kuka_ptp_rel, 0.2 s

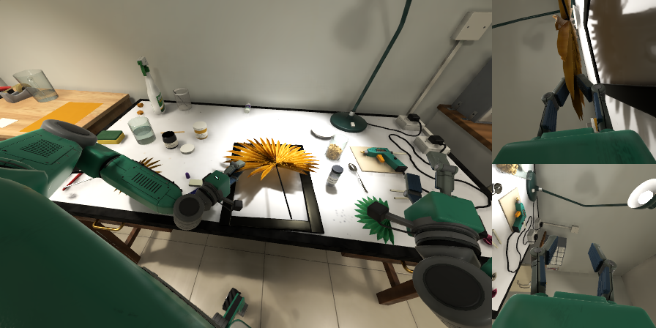R joints 115 19 39 138 -7 106 46, 495 -133 1004, 99 14 9, -9 -1 100, 54. L joints 56 61 73 133 -47 77 19, 460 266 837, 99 -11 -6, -6 1 -100, 11. Torso joints 252. Base. Camera 113 43 1258, 61 36 -70, 50 -86 0

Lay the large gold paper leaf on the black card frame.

R: PTP_REL {A1 0.01, A2 -0.01, A3 0.00, A4 0.04, A5 0.00, A6 0.06, A7 -0.01}
L: PTP_REL {A1 1.11, A2 0.11, A3 -0.76, A4 0.72, A5 7.67, A6 -1.69, A7 -2.13}
L: GRIP(9.8)
